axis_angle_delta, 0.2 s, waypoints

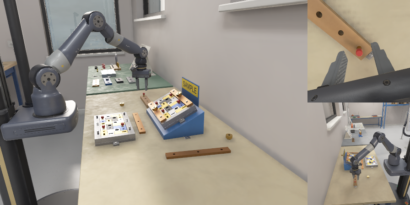R 565 248 76, 0 0 -100, -87 50 0, 43. Base. Camera 296 -1137 457, 23 92 -32, 97 -25 -3

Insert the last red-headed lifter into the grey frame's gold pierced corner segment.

position: 1.0 1.1 -0.8; rotation: 0.29 -0.54 -0.79 1.0
base: 0.0 0.0 0.0
